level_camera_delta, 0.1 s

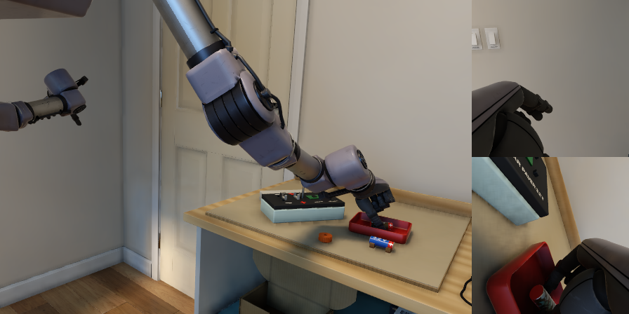R 371 320 861, 54 84 -8, 31 -11 94, 7, tips 15 30 125, 22 60 126, 5 45 63, -12 43 56, -28 40 51. L -586 146 1309, 9 78 62, 87 24 -44, 96, tips 15 12 123, 26 -105 124, 5 -106 125, -16 -106 122, -40 -102 103. Base. Camera 1151, 1 20 98, 100 -5 0

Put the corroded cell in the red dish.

R499502499500500500510t501492500i501510500m500499505r500498504l500498503 L500500500 B500500500
